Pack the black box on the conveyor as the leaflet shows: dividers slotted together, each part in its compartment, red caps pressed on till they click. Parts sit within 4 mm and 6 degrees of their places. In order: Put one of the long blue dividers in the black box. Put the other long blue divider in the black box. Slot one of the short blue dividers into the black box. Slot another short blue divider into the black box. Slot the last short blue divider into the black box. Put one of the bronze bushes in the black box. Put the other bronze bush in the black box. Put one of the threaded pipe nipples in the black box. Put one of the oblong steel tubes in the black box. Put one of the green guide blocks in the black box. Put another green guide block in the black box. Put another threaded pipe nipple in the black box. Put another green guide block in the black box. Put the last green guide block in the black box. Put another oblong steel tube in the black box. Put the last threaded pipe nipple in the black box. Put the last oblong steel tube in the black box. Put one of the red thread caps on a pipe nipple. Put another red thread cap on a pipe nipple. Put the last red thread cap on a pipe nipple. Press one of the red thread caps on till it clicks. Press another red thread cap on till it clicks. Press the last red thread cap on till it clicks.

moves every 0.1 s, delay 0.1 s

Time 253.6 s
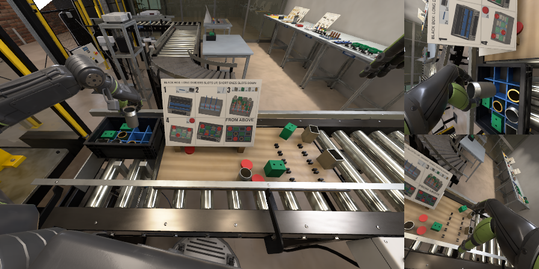C547 R587531310500600500519500598096t515488623i521606624m504606625r487607622l472604602e624524237 L421587366461590518429483431026t515481624i516426625m506455563r489457556l478458551e375547285 E510547

L449506519505503496500e494504487
L450506518504503496500e497500493
L450505518504502496500e499501499
L452505518504502497500
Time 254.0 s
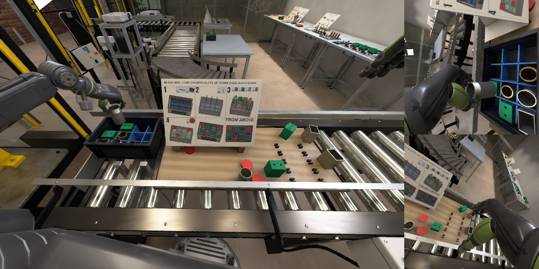C547 R588531310500600500519500598096t515488623i521606624m504606625r487607622l472604602e625524237 L400590376468591525426492434026t515481624i516426625m506455563r489457556l478458551e372549279 E510547

L461504514503502498500
L473502509502502498500
L485500505502501499500
L495498501
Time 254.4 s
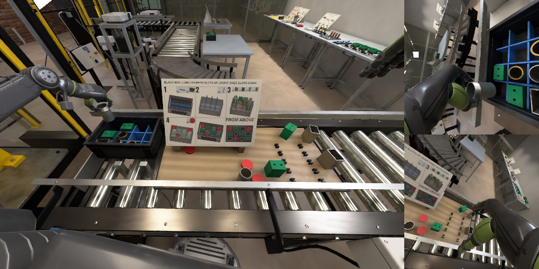C547 R588531310501600500519500598096t515488623i521606624m504606625r487607622l472604602e625524237 L383593383473592529424498436026t515481624i516426625m506455563r489457556l478458551e373550281 E510547

hold
hold
hold
hold
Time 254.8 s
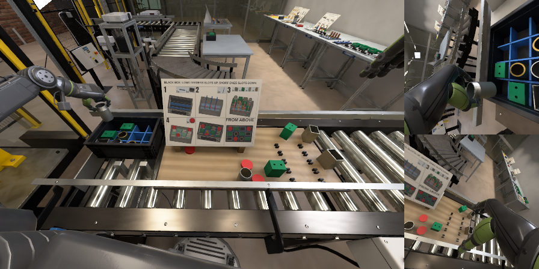C547 R588531310501600500519500598096t515488623i521606624m504606625r487607622l472604602e625524237 L381593383474592530423499436026t515481624i516426625m506455563r489457556l478458551e373550281 E510547

hold
L502498498
L503498498
hold
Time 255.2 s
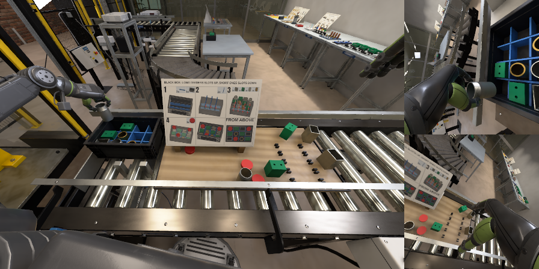C547 R588531310501600500519500598096t515488623i521606624m504606625r487607622l472604602e625524237 L382593383473591530423499436026t515481624i516426625m506455563r489457556l478458551e373550281 E510547

hold
hold
L502500498501501500500
L503504497502501500500
L503513497503500501500
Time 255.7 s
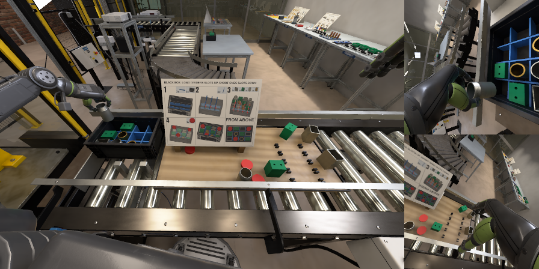C547 R587531310501600500519500598096t515488623i521606624m504606625r487607622l472604602e625524237 L382593383473591531423499436026t515481624i516426625m506455563r489457556l478458551e373550281 E510547

L501521497503500501500
L499526499502500501500
L498525501
L499517502
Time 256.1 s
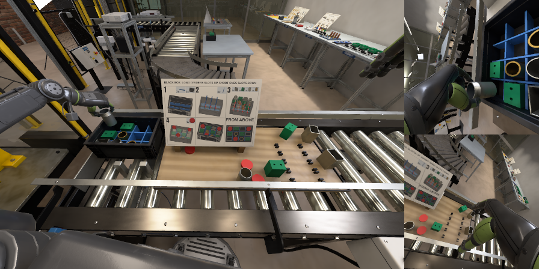C547 R587531310501600500519500598096t515488623i521606624m504606625r487607622l472604602e625524237 L382601383473590534423501436026t515481624i516426625m506455563r489457556l478458551e372552279 E510547

L500509500
hold
L501498498
hold
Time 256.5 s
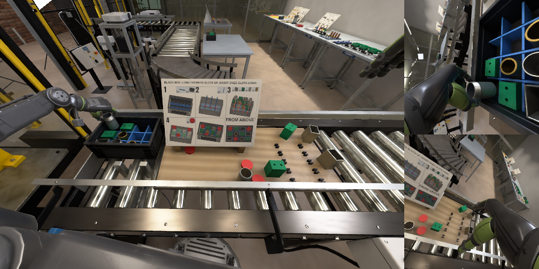C547 R588531310501600500519500598096t515488623i521606624m504606625r487607622l472604602e625524237 L381609384473590534423501436026t515481624i516426625m506455563r489457556l478458551e373554280 E510547

hold
L501499499
L501500499501500500500
L502504498
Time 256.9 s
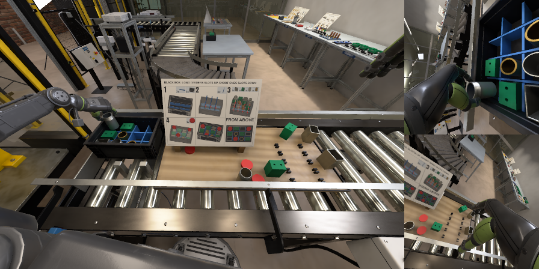C547 R588531310501600500519500598096t515488623i521606624m504606625r487607622l472604602e625524237 L381609384473590534423501436026t515481624i516426625m506455563r489457556l478458551e373554280 E510547

L502508497
L502516497
L502522497
L502523498
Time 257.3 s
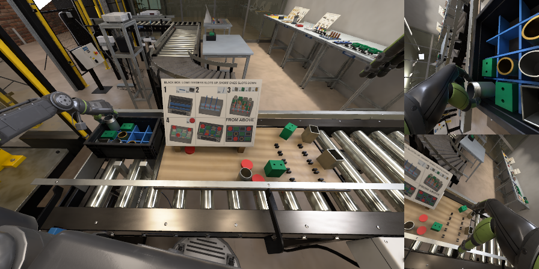C547 R587531310501600500519500598096t515488623i521606624m504606625r487607622l472604602e625524237 L382613384473590535423502436026t515481624i516426625m506455563r489457556l478458551e373555280 E510547

L501519499
L501512499
L501506498
hold
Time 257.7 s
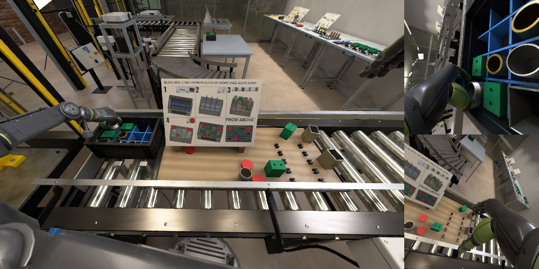C547 R588531310501600500519500598096t515488623i521606624m504606625r487607622l472604602e625524237 L382622383473590535423502436026t515481624i516426625m506455563r489457556l478458551e374557281 E510547

hold
hold
Lt502481496
hold
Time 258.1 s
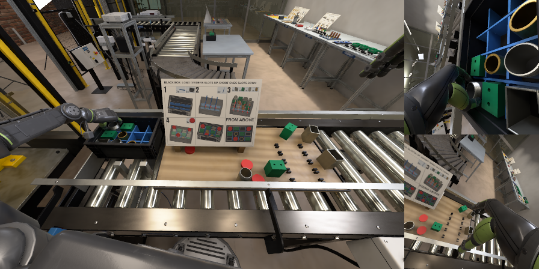C547 R588531310501600500519500598096t515488623i521606624m504606625r487607622l472604602e625524237 L382623383473590535423502436026t515481624i516426625m506455563r489457556l478458551e374557282 E510547

hold
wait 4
L501498499
hold
L501499500501500500500
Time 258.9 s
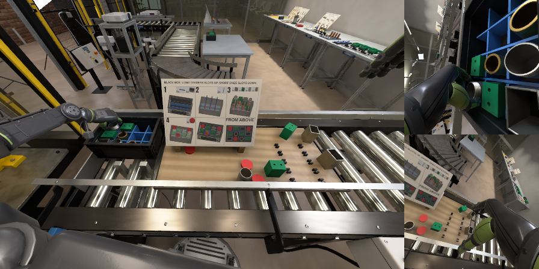C547 R587531310501600500519500598096t515488623i521606624m504606625r487607622l472604602e625524237 L382623383473590535423502436026t517481624i516426625m506455563r489457556l478458551e374557282 E510547

hold
hold
L500499499t500486497i501514497
Lt500495499i500505499
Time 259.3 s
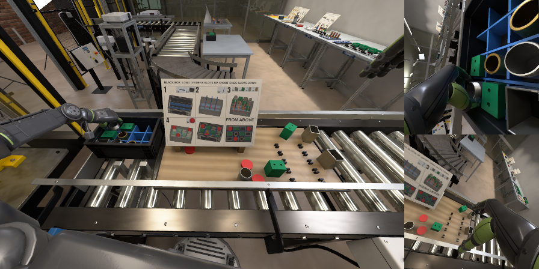C547 R587531310501600500519500598096t515488623i521606624m504606625r487607622l472604602e625524237 L382624384473589535423502436026t517481624i516426625m506455563r489457556l478458551e374558282 E510547

Lt500501500i500499500
Lt500503500i500497500
Lt500504500i500497500
Lt500503500
